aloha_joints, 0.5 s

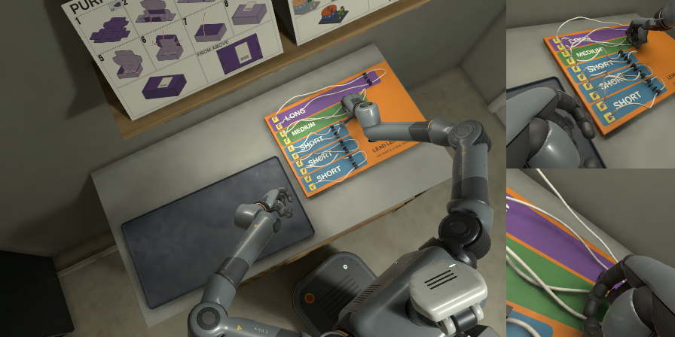R joints 52 68 -95 80 32 -35 95, 619 -439 26, -3 -4 -100, 90 -44 -1, 0, tips 18 38 108, 24 52 110, 6 44 67, -13 40 59. L joints 83 60 -101 115 110 -26 42, 457 5 166, -59 -42 -69, -79 48 38, 10, tips 17 -28 108, 26 -65 109, 6 -44 75, -13 -40 66. Torso joints 759. Base. Camera 286 218 1508, 25 -14 -96, -63 -77 -5
[1.449, 1.044, -1.764, 2.000, 1.912, -0.459, 0.740, 0.10, 0.017, -0.028, 0.108, 0.026, -0.065, 0.109, 0.006, -0.044, 0.075, -0.013, -0.040, 0.066, 0.914, 1.193, -1.653, 1.405, 0.557, -0.616, 1.651, 0.00, 0.018, 0.038, 0.108, 0.024, 0.052, 0.110, 0.006, 0.044, 0.067, -0.013, 0.040, 0.059, 0.759, 0.000, 0.000, 0.000]

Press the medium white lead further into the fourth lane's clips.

[1.449, 1.044, -1.764, 2.000, 1.912, -0.459, 0.741, 0.10, 0.017, -0.028, 0.108, 0.025, -0.065, 0.109, 0.006, -0.044, 0.075, -0.013, -0.040, 0.066, 0.901, 1.191, -1.638, 1.391, 0.579, -0.672, 1.693, 0.00, 0.018, 0.047, 0.104, 0.023, 0.043, 0.104, 0.006, 0.045, 0.063, -0.013, 0.041, 0.057, 0.759, 0.000, 0.000, 0.000]
